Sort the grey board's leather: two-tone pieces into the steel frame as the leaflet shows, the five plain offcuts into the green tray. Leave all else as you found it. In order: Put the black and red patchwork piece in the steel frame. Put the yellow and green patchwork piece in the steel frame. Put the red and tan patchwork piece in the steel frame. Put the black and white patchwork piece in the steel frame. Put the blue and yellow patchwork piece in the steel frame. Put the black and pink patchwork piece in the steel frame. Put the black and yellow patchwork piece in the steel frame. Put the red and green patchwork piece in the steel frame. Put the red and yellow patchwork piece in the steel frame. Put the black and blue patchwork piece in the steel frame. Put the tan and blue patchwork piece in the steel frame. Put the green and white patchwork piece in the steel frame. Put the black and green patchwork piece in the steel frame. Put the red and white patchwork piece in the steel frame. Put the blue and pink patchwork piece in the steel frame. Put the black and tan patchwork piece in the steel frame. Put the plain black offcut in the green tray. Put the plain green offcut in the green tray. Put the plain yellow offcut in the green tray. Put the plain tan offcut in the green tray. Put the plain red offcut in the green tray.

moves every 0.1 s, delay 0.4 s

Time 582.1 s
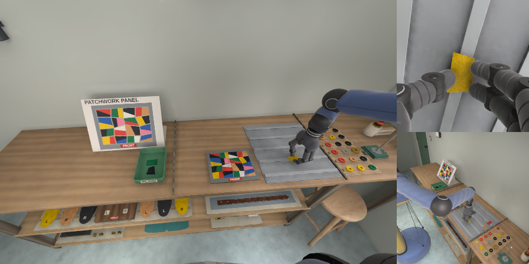C545 R631676377500600500528500404016t500480677i515518678m485518678e684547293 E495545

Rt500505500i500494500m500495500
Rt500502499i500498499m500498499
Rt500506497i500495498m500496498
Rt500509495i500493496m500493496
Rt500511496i500492497m500492497
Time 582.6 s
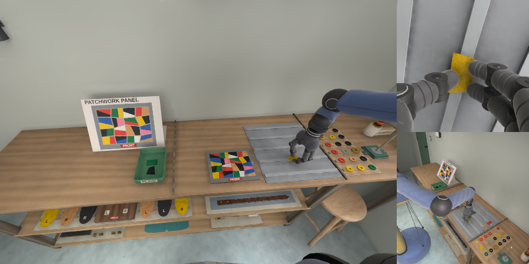C545 R632676377500600500528500404009t500483677i515515679m485515679e684547293 E495545

hold
Ri500492497
Rt500510496
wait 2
R499492498
R498485498
R490481498
R480480498500501500500
R462480497
R447483495500502500500e487491526
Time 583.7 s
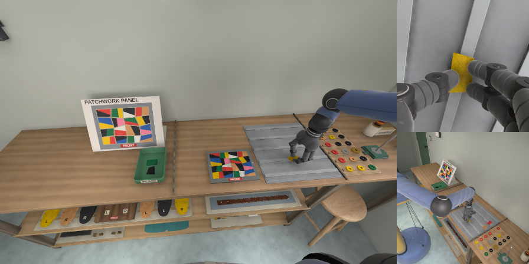C545 R632675376500600500528500404009t500484677i515515678m485515678e685547292 E495545

R438489495500502500500e483490533
R434495494500502500500e480493538
R433498493499502500500e475496543
R432499494499502501500e471495545
R433500493500502501500e468497544
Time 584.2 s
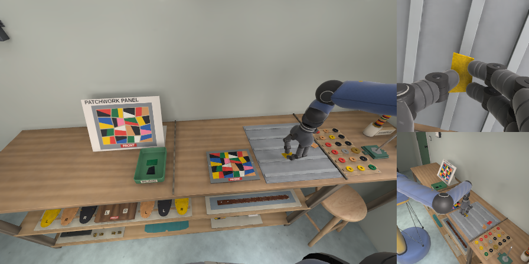C545 R616665375500600500526500403009t500484677i515515678m485515678e682543298 E495545

R433498493500502501500e464497545
R433498493500502501500e462499544
R432498494500502501500e458500544
R434499494500502501500e455501542
R434499493499502501500e451502541
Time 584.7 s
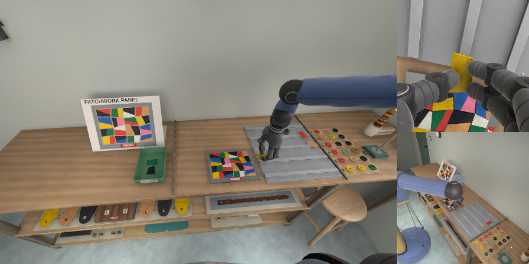C545 R580664372501600500522500403009t500484677i515515678m485515678e666539322 E495545

R434498493e448502539
R434498494500502501500e446503536
R434499494e445504533
R433499493500502501500e441505531
R434498493500502500500e442505527
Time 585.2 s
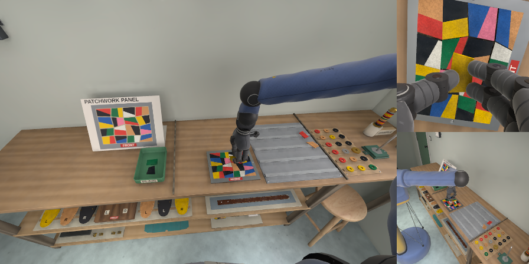C545 R544664369501600500518500402009t500484677i515515678m485515678e641538348 E495545

R434498493500502500500e439506524
R435499493500502501500e441506520
R433498494501502501500e440505517
R433500493501502501500e437507513
R434499493500502501500e440506510
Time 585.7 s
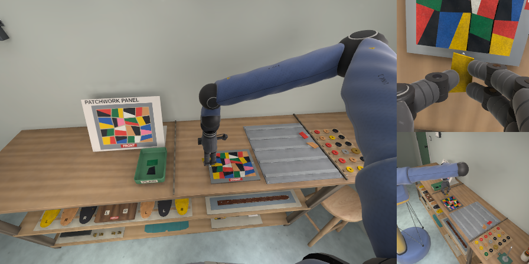C545 R508664366501600500515500401009t500484677i515515678m485515678e607538367 E495545

R433498494500502501500
R434499494500502500500e438503504
R437500493501502500500e436489499
R443498494501502501500e444487496
R457498495e460497496
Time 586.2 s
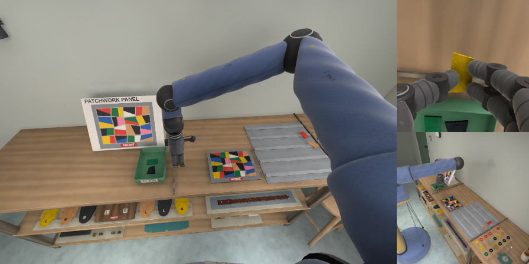C545 R472664363500600500511500401009t500484677i515515678m485515678e572541376 E495545

R475499497e477502497
R489499499
R497499499
hold
hold
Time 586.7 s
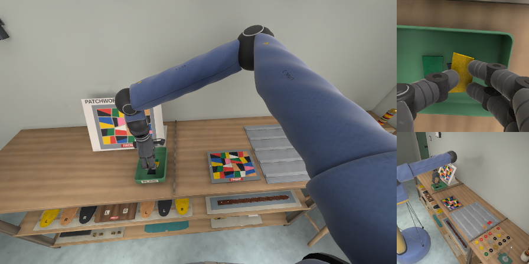C545 R442664361501600500507500400009t500484677i515515678m485515678e540538375 E495545

hold
hold
R500500499
hold
hold
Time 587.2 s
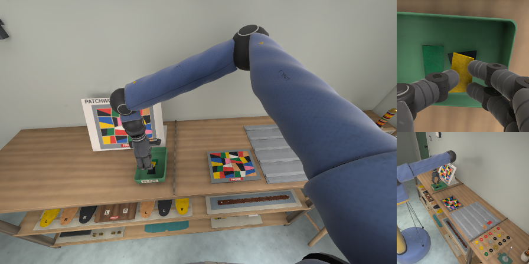C545 R439664360500600500507500400009t500484677i515515678m485515678e538538375 E495545

hold
R499505498
R499511498
R499517499
R499519500
R500518499
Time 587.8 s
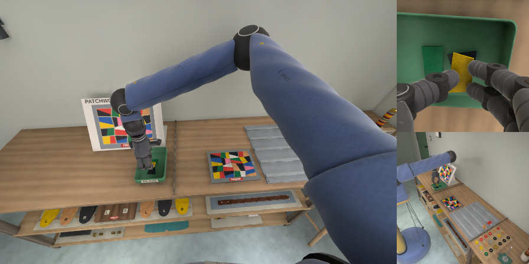C545 R439665360500600500507500400009t500484677i515515678m485515678e538539375 E495545

R500514499
R499509499
R499505498
R499502499t500507497i500494498m500494498
Rt500501499i500499499m500499499
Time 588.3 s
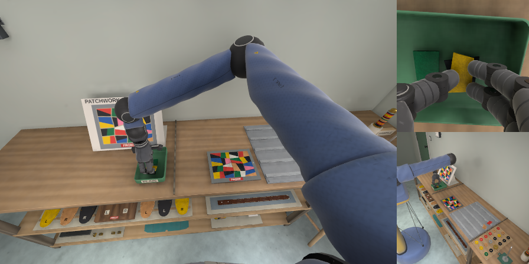C545 R439674360500600500507500400009t500484677i515515678m485515678e537544375 E495545

Rt500497500i500502500m500502500
Ri500503500
Rt500497500i500503500m500503500
Rm500501500
hold
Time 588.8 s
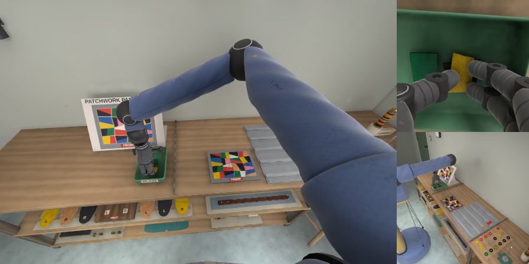C545 R439676360500600500507500400009t500484677i515515678m485515678e536547375 E495545

hold
R499492499
R500485498
R500481498i500499500
R499482499
R499482500
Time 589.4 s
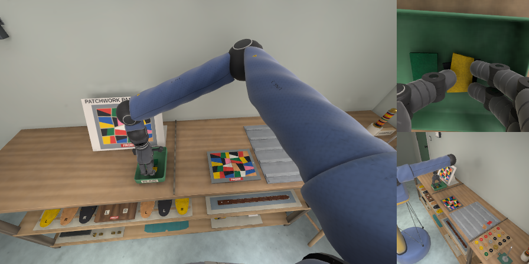C545 R439676360500600500507500400015t500480677i515518678m485517678e536547375 E495545

R501483500t500497500i500504500m500504500
R508490500500502499500i500504500e509492501
R518496502500503499500e517496502
R535499506500504500500e534499503
R550499508500506500500e550499503
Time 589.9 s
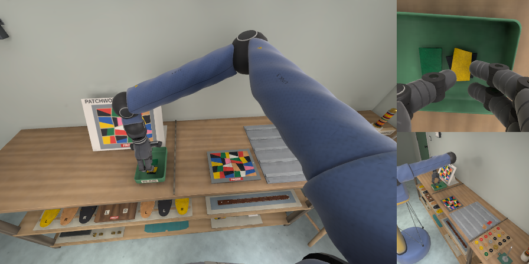C545 R439667360500600500507500400014t500480677i515517678m485517678e538541375 E495545

R560499510500508500500e562499502
R564499510500508500500e563498498
R564499510499508500500
R563500510499509499500
R563498511500509499500e563499489
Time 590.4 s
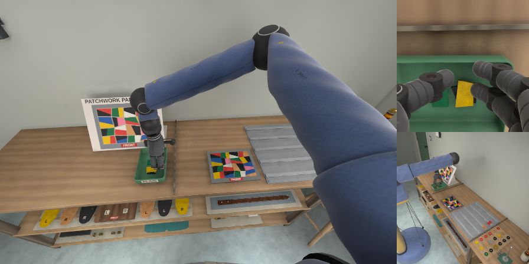C545 R457665363500600501499501400021t500478677i515521678m485521678e553538376 E495545

R563499511500508499500e563497485
R563499511500508499500e562498482
R564500511500508499500e561500479
R563498511500508499500e559498476
R564500510500508499500e560501472
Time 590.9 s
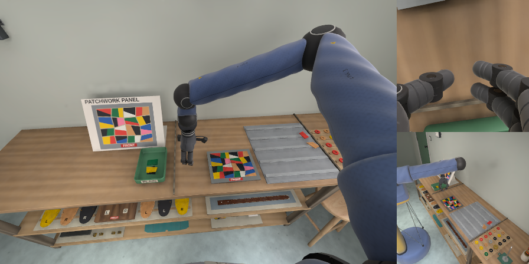C545 R492666369499600500483500401021t500477677i515521678m485521678e588538373 E495545

R563498510500508500500e557502469
R563498511500509500500e555501467
R562499511500508499500e550503467
R562499510500508499500e547502465
R563498510500508499500e545502463
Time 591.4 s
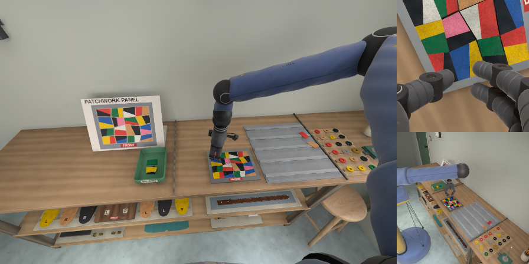C545 R528665376499600500468500405021t500477677i515521678m485521678e621536360 E495545

R564498511500508499500e543503462
R563498511500508499500e537504464
R564499510500509499500e534504464
R563499510501509499500e533505463
R564498511501508499500e530506464
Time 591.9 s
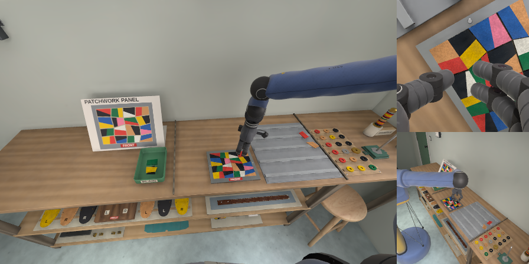C545 R563665382499600500454500411021t500477677i515521678m485521678e649536340 E495545

R563498511500508499500e524504468
R563498511500509499500e521504470
R562498510500508499500e519505472
R562498511501508499500e515505477
R562499510501508499500e513506479
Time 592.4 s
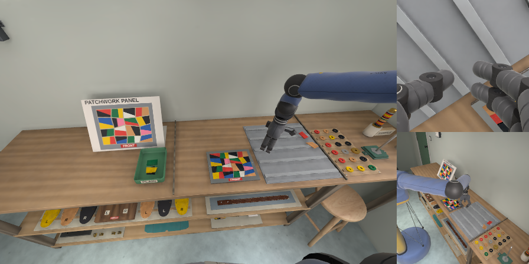C545 R598666388499600500440499420021t500477677i515521678m485521678e668539320 E495545

R563499510500508499500e510504483
R564498510500508499500
R563498510500508499500
R560501510501508499500
R554503509501507499500e500502500
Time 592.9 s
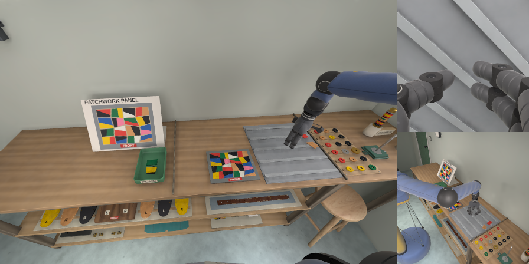C545 R633666395499600500428499430021t500477677i515521678m485521678e678540305 E495545

R540504507501506498500e498500504
R523502504501504498500e497503506
R510501501
hold
hold
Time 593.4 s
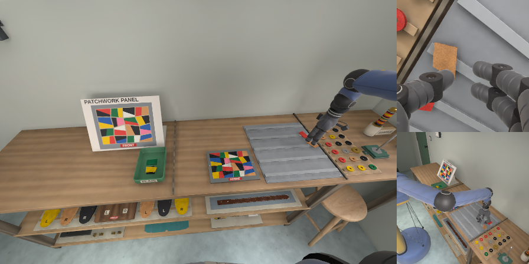C545 R665667400499600500419499441021t500477677i515521678m485521678e681542299 E495545

hold
hold
hold
hold
R498498499
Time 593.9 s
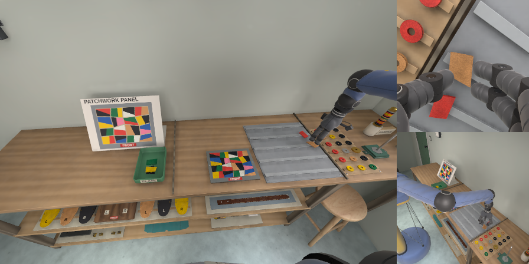C545 R670667401500600500418500443021t500477677i515521678m485521678e681542299 E495545

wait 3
R500504499
R500510500
R499513500
R499512499
R499508499
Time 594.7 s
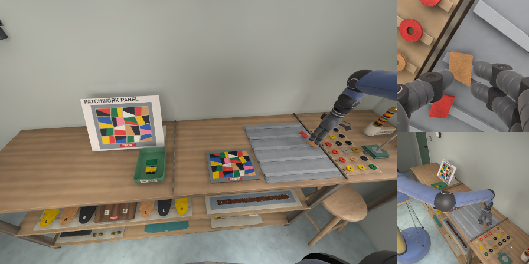C545 R670667401500600500418500443021t500477677i515521678m485521678e681542299 E495545

R499504499
R499501499
hold
hold
Rt500505500i500495500m500495500
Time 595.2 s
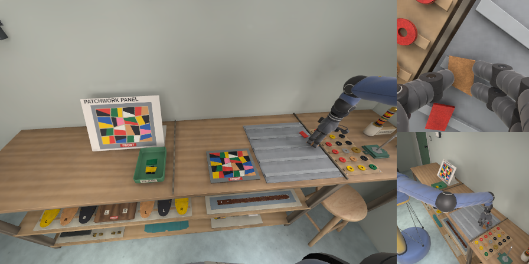C545 R670674401500600500418500443021t500477677i515521678m485521678e680544301 E495545

hold
Rt500505500i500495500m500495500
Rt500505500i500494500m500494500
Rt500501500i500494500m500499500
Rt500503499i500498499m500497499
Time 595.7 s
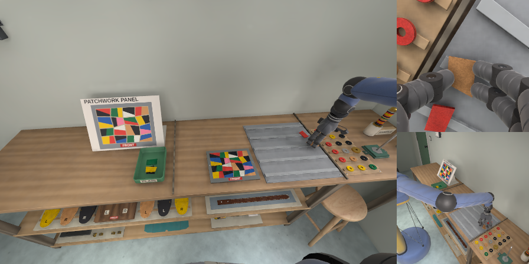C545 R670675402500600500418500443020t500478677i515521678m485521678e680545301 E495545

Rt500507497i500496498m500495498
Rt500511496i500493497m500492497
Rt500512495i500492496
hold
Ri500492497
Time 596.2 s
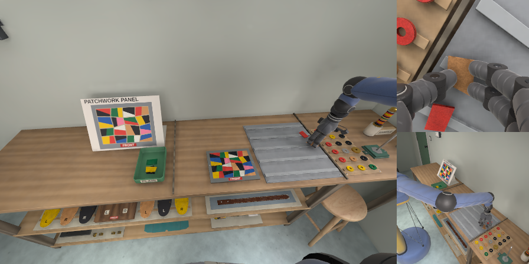C545 R670675402500600500418500443013t500481677i515517679m485517679e680545301 E495545

hold
hold
R499492499
R497485498
R490481497500498500500
R480480496500497500500
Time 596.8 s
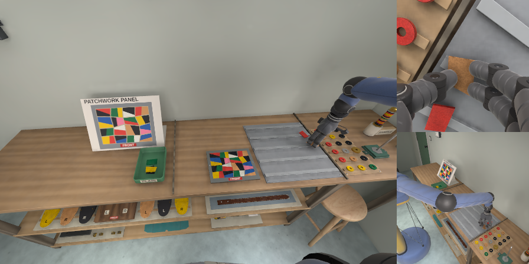C545 R670675402500600501418500443013t500482677i515517678m485517679e680545301 E495545

R464480494499496500500
R448481493499494500500e495492509
R439488492500492500500e492492514
R435495492500492500500
R434499491499492500500
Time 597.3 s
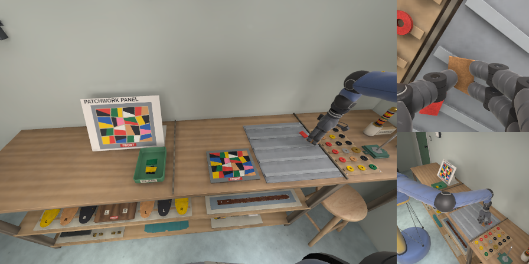C545 R664667401500600501419500441013t500482677i515517678m485517679e681543299 E495545

R434499491499492501500e486498524
R434499491500491501500e486496523
R434498491500491501500e483495526
R435498491499492501500
R433498491500492501500
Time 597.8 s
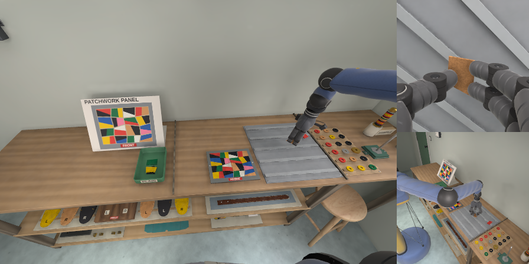C545 R631664397501600500429501430013t500482677i515517678m485517679e678540305 E495545

R434499491500492501500e477498531
R434499490499492501500e471497535
R433498491500492501500e469497535
R434499491500492501500e466499535
R436498491500492501500e463500535
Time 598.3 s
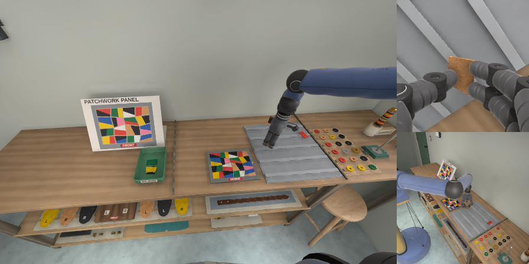C545 R595664392501600501441501419013t500482677i515517678m485517679e668538320 E495545

R435499491500491500500e461500535
R434498491500491500500e457500535
R435498491500492501500e457502532
R434498491500492501500e455503531
R435499491500492501500e450502530
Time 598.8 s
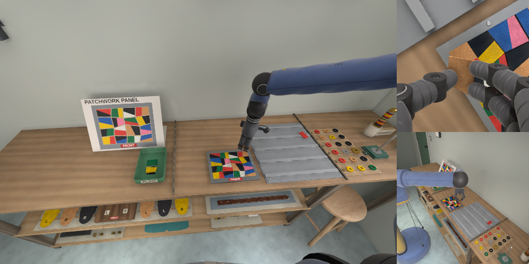C545 R559664388501600500454500411013t500482677i515517678m485517679e649536340 E495545

R435499491500492500500e449501528
R435498490500492500500e446503526
R435498490500491500500e446503523
R435498491500491501500e445504520
R434500490500492501500e443505518
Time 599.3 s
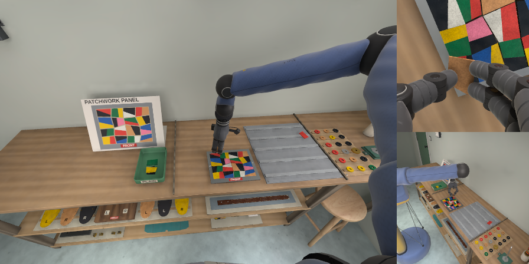C545 R524664384500600500469500405013t500482677i515517678m485517679e623535359 E495545

R434499491500492501500e441504515
R435499491500492500500e441505512
R436498491500492500500e441506509
R436498491500492501500e440504505
R434499491501492501500
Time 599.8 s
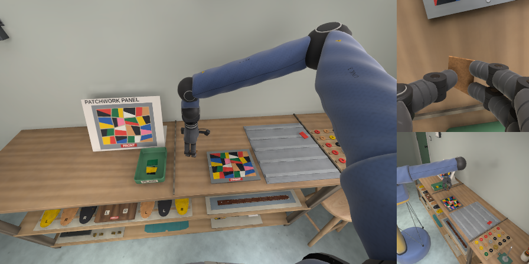C545 R485665378500600500486500401013t500482677i515517678m485517679e583536373 E495545

R438499491501492501500
R444498492500493501500
R459499493500495500500
R474499495501497500500
R488499497501498501500
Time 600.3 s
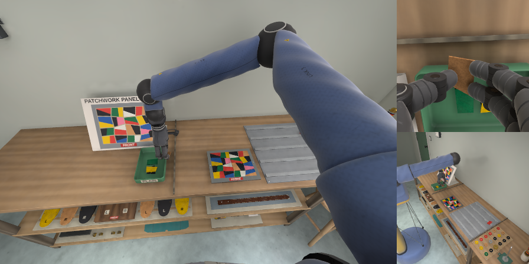C545 R454663375500600500500500400013t500482677i515517678m485517679e556536376 E495545

R497499499
hold
hold
hold
hold
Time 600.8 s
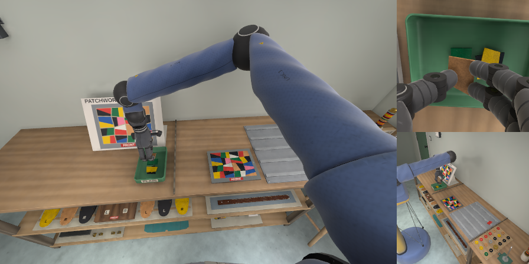C545 R438663373500600500507500400013t500482677i515517678m485517679e538538375 E495545

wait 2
R500505499e497503500
R500512499e496506500
R499517500
R499520500
R499518499
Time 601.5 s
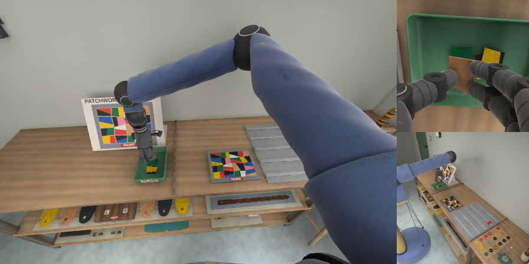C545 R438664373500600500507500400013t500482677i515517678m485517679e538538375 E495545

R499515498
R499509499
R500505499t500511496
Rt500508497i500494498m500494497
Rt500502499i500499499m500498499
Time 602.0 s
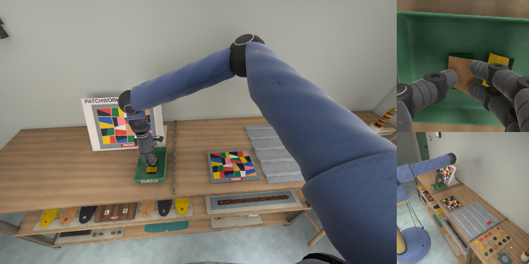C545 R438674373500600500507500400013t500482677i515517678m485517679e537543375 E495545

Rt500498499i500502499m500502499
Rt500497500i500502500
Rt500497500i500503500
Ri500501500
hold
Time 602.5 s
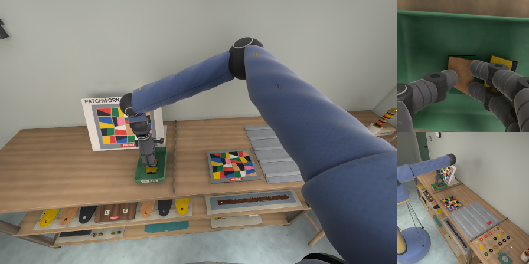C545 R438676373500600500507500400013t500482677i515517678m485518679e537545375 E495545

hold
R499492499
R499484499t500501500
R499481499
R499482499
R499482499
R501483499
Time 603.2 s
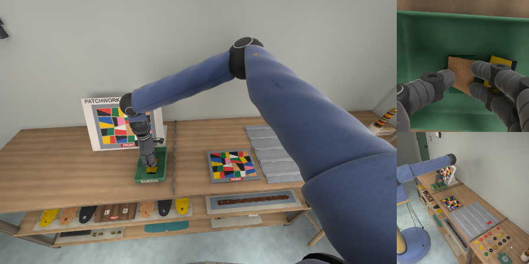C545 R438675373500600500507500400018t500479677i515519678m485519678e537545375 E495545

R508490501500502500500
R518496503500503500500
R534499507500506500500e532498503
R549499510500509500500e547497503
R558498512500510500500e555498501
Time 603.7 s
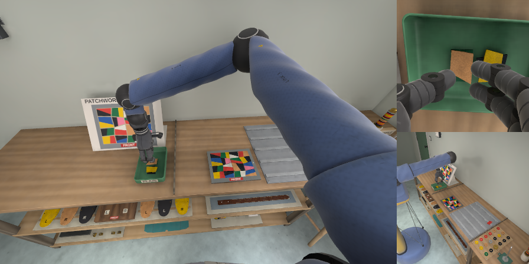C545 R438666373500600500507500400017t500480677i515519678m485519678e539539375 E495545

R563499512500510499500
R563499512499510499500
R561499512499511500500
R563499513500511500500e559501490
R562499513500511499500e558496487
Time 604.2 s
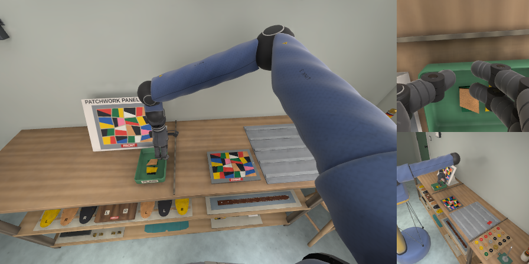C545 R459666377499600501494501400017t500480677i515519678m485519678e559538376 E495545

R562499513500511499500e555500485
R563499512500510499500e556502482
R562497513500510500500e555499479
R563500513500511500500e552500477
R562499513500511499500
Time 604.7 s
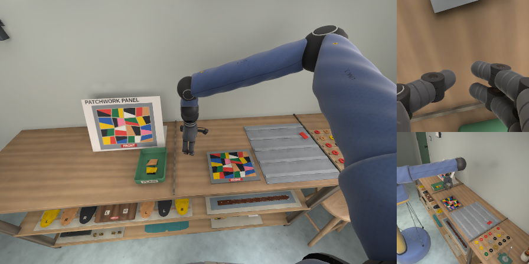C545 R494665385499600501474500403017t500480677i515519678m485519678e592537371 E495545

R561499512500511499500
R562498513500511499500
R562498513500510500500e542500472
R562499512500511500500
R562498513500511499500
